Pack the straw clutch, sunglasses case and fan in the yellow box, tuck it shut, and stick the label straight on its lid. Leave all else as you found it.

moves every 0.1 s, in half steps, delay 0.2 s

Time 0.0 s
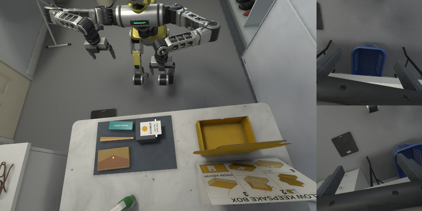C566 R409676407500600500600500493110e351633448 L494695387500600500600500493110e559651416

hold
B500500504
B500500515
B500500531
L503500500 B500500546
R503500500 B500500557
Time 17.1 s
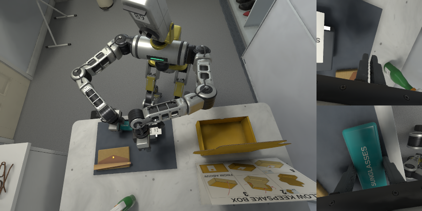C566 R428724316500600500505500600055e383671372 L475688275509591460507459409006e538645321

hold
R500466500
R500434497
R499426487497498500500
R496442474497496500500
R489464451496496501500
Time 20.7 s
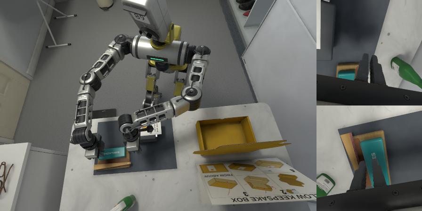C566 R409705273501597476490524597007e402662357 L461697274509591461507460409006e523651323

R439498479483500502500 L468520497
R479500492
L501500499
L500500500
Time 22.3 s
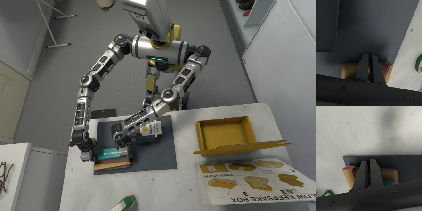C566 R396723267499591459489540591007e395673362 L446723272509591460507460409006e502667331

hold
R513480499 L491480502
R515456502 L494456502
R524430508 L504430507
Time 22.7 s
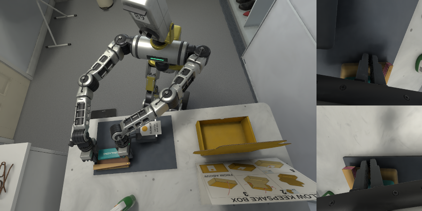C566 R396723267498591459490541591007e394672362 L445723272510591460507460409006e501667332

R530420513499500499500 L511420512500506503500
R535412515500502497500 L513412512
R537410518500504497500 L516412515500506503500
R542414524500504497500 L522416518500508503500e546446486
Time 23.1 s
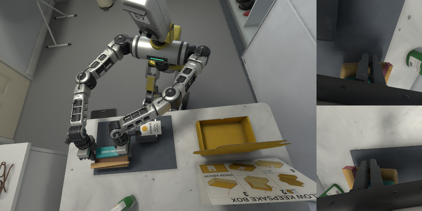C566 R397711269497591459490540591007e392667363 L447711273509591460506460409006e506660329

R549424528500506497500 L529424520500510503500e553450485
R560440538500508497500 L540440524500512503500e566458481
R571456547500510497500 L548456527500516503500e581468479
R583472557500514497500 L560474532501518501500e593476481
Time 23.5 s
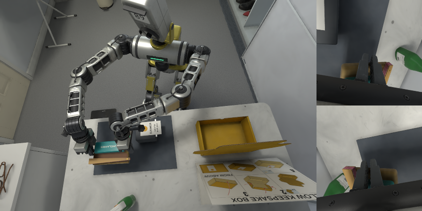C566 R404694274495591460495540591007e391659365 L454694276507591460502459409006e516650325

R592484565499518496500 L569486538501520501500
R598494571499518496500 L574494541500522503500
R602494573500518497500e506480500 L574494541500524503500
R602494573500518497500 L574496541501524501500
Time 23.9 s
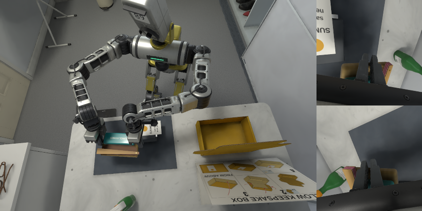C566 R418688286490591460506540591007e388655369 L468688282503591459491459409006e536645321

R602496573500518497500 L573496543501524501500
R603498571500520497500 L573496543501524501500
R605498570500520497500 L573496543500524503500
R605496570499518496500e554476468 L571496544501522504500
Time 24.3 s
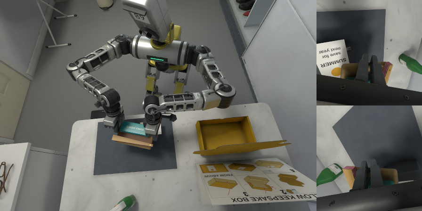C566 R434688300485591461518541589007e390652367 L483688288497591459478459411006e558646322

R606496572499518496500e562454474 L570498545503524503500
R606496572500520497500e572432482 L568498547501524501500
R598496565500518497500e579438483 L563496543500522503500
R566496541499510496500e552468489 L535496530501516501500
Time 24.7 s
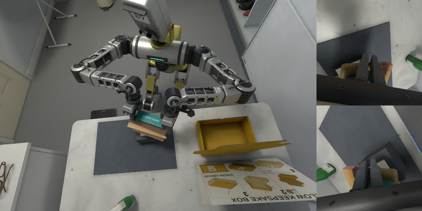C566 R453688315479591464532541585007e401646361 L500688296491591460465459416006e579649328

R530498513 L506498516501508501500
hold
hold
hold
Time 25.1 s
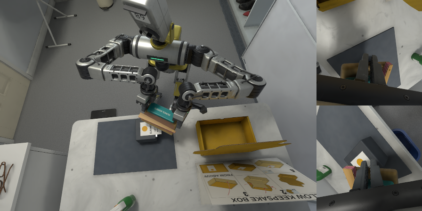C566 R468688327475591467542541581007e411638359 L512688302486591461455459421006e590651334

hold
B500500501
B500500503
B500500505
B500500508
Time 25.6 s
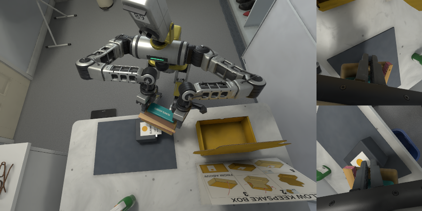C566 R468688327475591467541541581007e411638359 L512688302486591461455460421006e590651334

B500500511
B500500513
B500500514
B500500515
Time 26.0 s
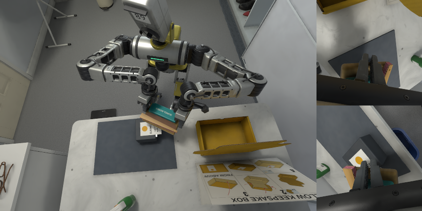C566 R470688326476591467540541582007e413638357 L515688303487591461457460420006e592651337

B500500516
B500500517
B500500517
B500500516
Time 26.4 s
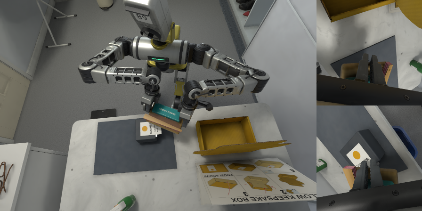C566 R474688325477591466536541584007e415638354 L520688304489591460460460418006e595651341

B500500515
B500500514
B500500512
B500500510
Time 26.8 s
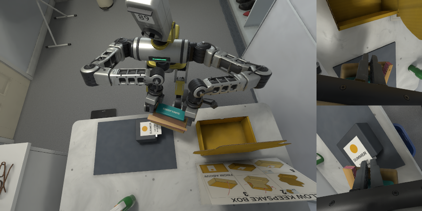C566 R479688324479591465532541586007e419638350 L526688305491591460464460416006e599651346

B500500508
B500500506
hold
B500500501
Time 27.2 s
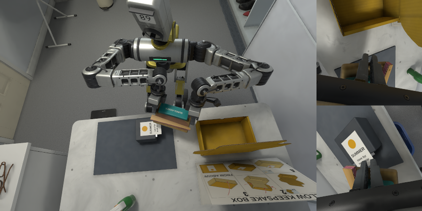C566 R482688324480591464529541587007e421638348 L529688306492591460467460415006e601651349

B500500503
B500500506
B500500508
B500500510
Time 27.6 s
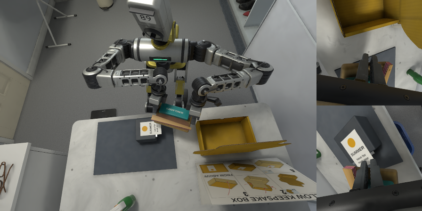C566 R483688324480591464528540587007e421638347 L530688307493591460468460414006e602651350

B500500513
B500500515
B500500515
B500500516
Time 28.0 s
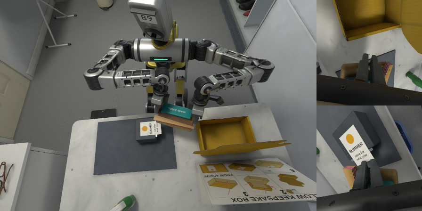C566 R486688323482591463526540588007e424638345 L534688308494591459470460414006e604651353

B500500517
B500500517
B500500516
B500500515
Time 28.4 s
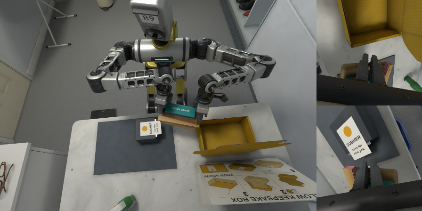C566 R490688323483591462521540589007e427638341 L539688310496591459475460412006e607651359

B500500514
B500500512
B500500510
B500500507
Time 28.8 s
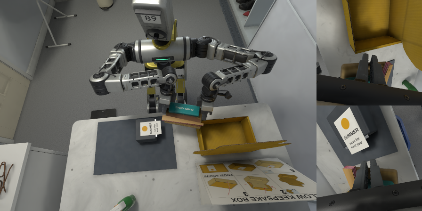C566 R494688323485591462518540590007e431638338 L544688312498591459478460411006e610651364

B500500505
hold
B500500502
B500500503
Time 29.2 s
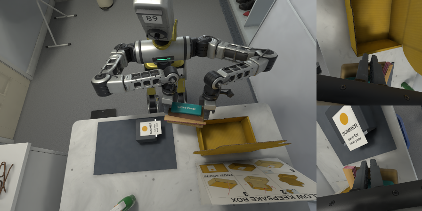C566 R497688323486591461515540590007e433638337 L546688313499591459481460411006e611651367

B500500506
B500500508
B500500511
B500500513
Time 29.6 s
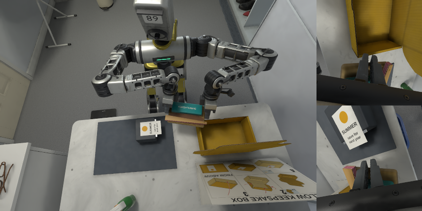C566 R498688323486591461514540590007e434638336 L548688314499591459482460410006e611651368

B500500515
B500500516
B500500516
B500500517
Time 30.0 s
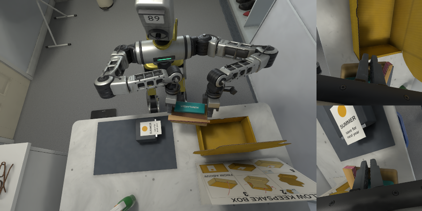C566 R501688323488591461511540591007e437638334 L551688315500591459484460410006e613651372

B500500517
B500500516
B500500515
B500500513
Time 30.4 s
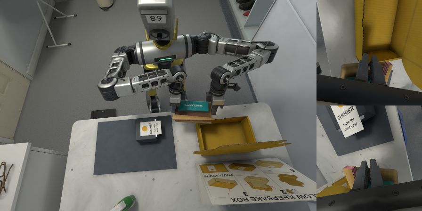C566 R507688323490591460506540591007e441638331 L557688319503591459490460409006e615651378

B500500512
B500500510
B500500507
B500500504
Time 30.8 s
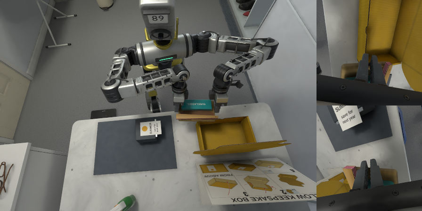C566 R510688324491591460502540591007e445638329 L561688321504591459493460409006e617651383

hold
B500500502
B500500505
B500500508
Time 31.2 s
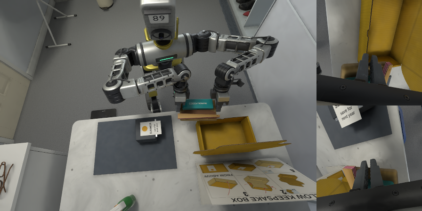C566 R512688324492591460501540591007e446638328 L562688322505591459495460409006e618651385

B500500511
B500500514
B500500516
B500500516
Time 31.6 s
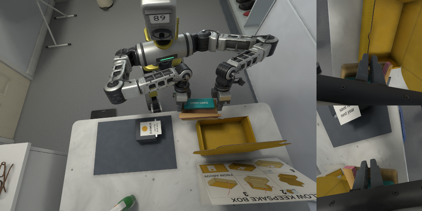C566 R514688325493591460499540591007e448638327 L564688324506591459497460409006e618651388

B500500516
B500500515
B500500513
B500500511
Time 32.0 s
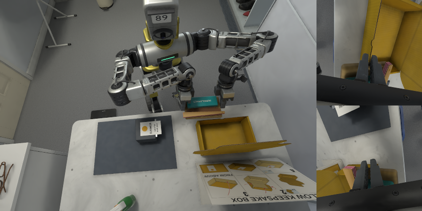C566 R518688325495591459495540591007e453638325 L568688327508591460500460409006e620651394

B500500509
B500500505
hold
hold
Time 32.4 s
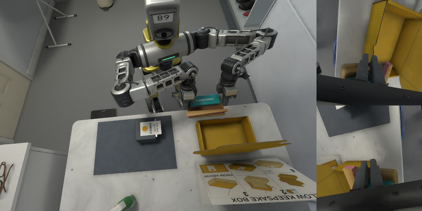C566 R522688326496591459491540591007e456638324 L572688330509591460504460409006e620651398

R536500471 L513502470
R560504441 L538506440
R571508426500500497500 L548510425
R571506426 L547506426
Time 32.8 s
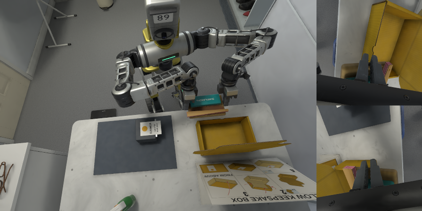C566 R524688324497591459491541591007e457638323 L574688328509591460504459409006e620652398

R569504428 L547504426
R569504428 L548506425e488502471
R571506429 L548506425e485502468
R566506433 L545506430e482502465
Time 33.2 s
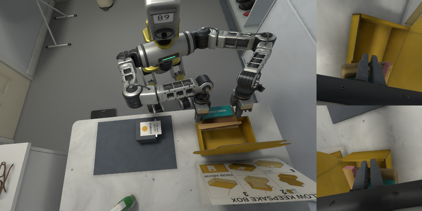C566 R537690308496591460492540591007e467643324 L587690312509591460504460408006e619655393

R544502459 L522504456
R522498486 L500498484
hold
L489496499
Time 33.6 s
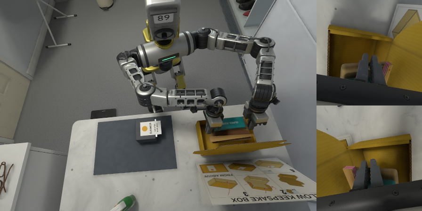C566 R547692295496591460492540591007e478647327 L598692298509592461504460408006e616655387

R510502502 L489502497
R510528494502498496500 L489530488500504503500
R511560482504500496500 L490560480503504503500
R511574482506500498500e509536495 L489574478505502503500
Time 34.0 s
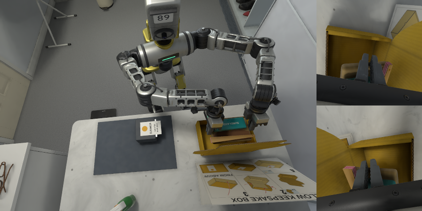C566 R548692295496591459492541591007e478647328 L598692298509591460504460409006e616655387

R509572489506498498500e507530496 L488570487507502502500
R510566496506498498500e509532498 L488566492507502502500
R510564499509498498500 L488566495505502503500
R510556502 L489558497505502503500
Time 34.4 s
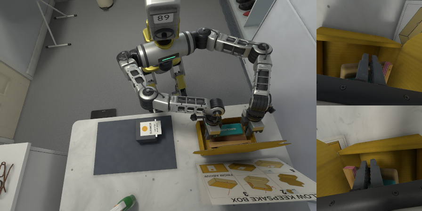C566 R548706291496593463492537593007e479654326 L598706294508593464504463407006e615660383

R510546502503498497500 L487546498
R508538503503498497500 L487536498
R508528503 L489528499500502503500
R510514502 L489514499
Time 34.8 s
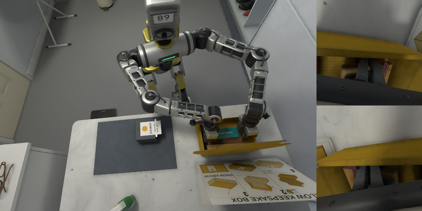C566 R548719290496594466492533594007e480661325 L598719294508594468504467406006e613665381

R510504502500500497500
L487500501
hold
hold
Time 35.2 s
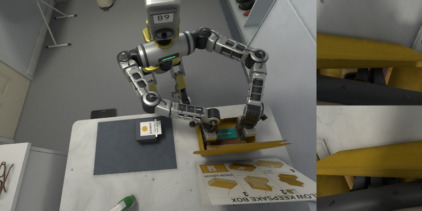C566 R548723290496594467492532594007e481663325 L598723294508594468504467406006e613667381

R504496504500498500500 L493496498501502499500
R498496504500498506500 L497496500500504494500
R494498502499498508500 L504498502499502493500
R492498499499498508500 L510498502499500493500e500490500
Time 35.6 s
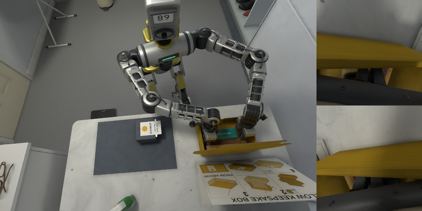C566 R548723290496594467492532594007e481663325 L598723294509594468504468405006e613667380

L508498501500500494500
hold
hold
hold
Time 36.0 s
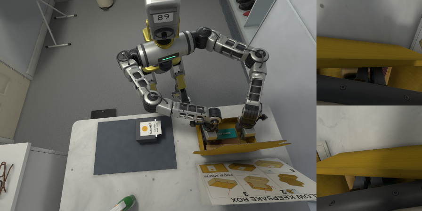C566 R547723291491594467489532594007e482663326 L599723294513594468501467405006e613666380

hold
R500494500 L500494500
R500484500e500484500 L500486500e500484500
R500474500e500472500 L500474500e500472500
R500464500e500464500 L500466500e500464500
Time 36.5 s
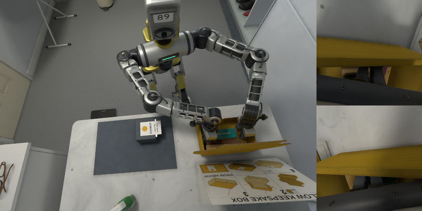C566 R547722291491594467489532594007e482663326 L600722294513594468501467405006e613666380

R500458500e500458500 L500460500e500460500
R500450500e500452500 L500450500e500452500
R500442500e500448500 L500440500e500448500
R500448500e500452500 L500448500e500452500
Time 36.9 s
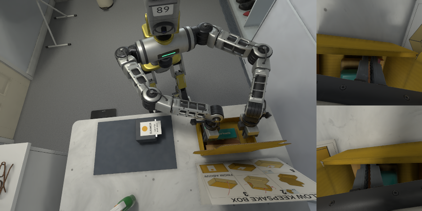C566 R547714291491594467489532594007e482655326 L600714294513594468501467405006e613658380

R500452500e500454500 L500452500e500454500
R500456500e500456500 L500456500e500456500
R500456500e500456500 L500456500e500456500
R500456500e500456500 L500456500e500456500
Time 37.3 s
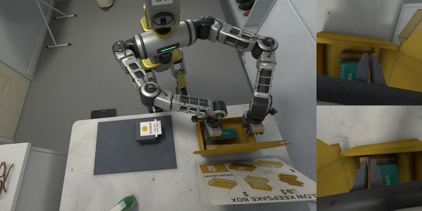C566 R547702291491594467489532594007e482645326 L600702294513594468501468405006e613648380

R500456500e500456500 L500456500e500456500
R500460500e500458500 L500460500e500458500
R500456500e500456500 L500456500e500456500
R500454500e500454500 L500454500e500454500
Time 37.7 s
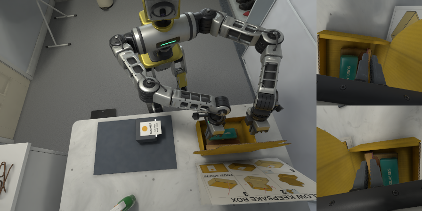C566 R547693291491594467489532594007e482635326 L599693294513594468501467405006e613638380

R500456500e500454500 L500456500e500454500
R500456500e500456500 L500456500e500456500
R500458500e500458500 L500458500e500458500
R500458500e500458500 L500458500e500458500
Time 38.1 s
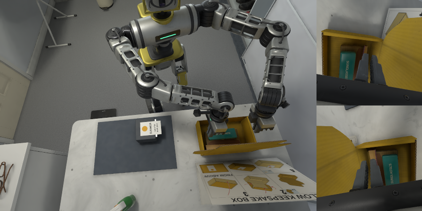C566 R547683291491594467489532594007e482625326 L599683294513594468501467405006e613628380

R500458500e500458500 L500458500e500458500
R500460500e500458500 L500460500e500458500
R500460500e500458500 L500460500e500458500
R500464500e500460500 L500464500e500460500
